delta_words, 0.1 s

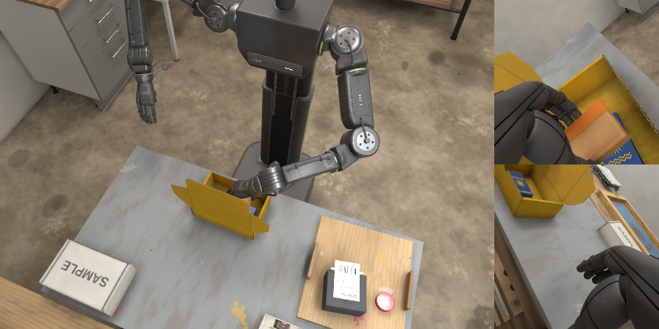R -354 1064 894, 0 100 0, 8 0 -100, 81, tips 12 -11 103, 18 89 104, 3 89 105, -10 90 102, -24 87 86. L -27 1123 571, 1 100 1, 97 -1 -24, 49, tips 12 -6 105, 17 -67 105, 3 -67 106, -11 -67 102, -23 -63 92. Base. Camera 2109, -1 85 53, 100 1 0

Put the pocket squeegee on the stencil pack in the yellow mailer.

R right 0 tipaway 0 close 1t500500500i500499500m500500500r500500500l500500500 L left 34 down 16 away 9 cw 8 close 15t500481498i500511499m500507498r500502500l500500500 B500500500
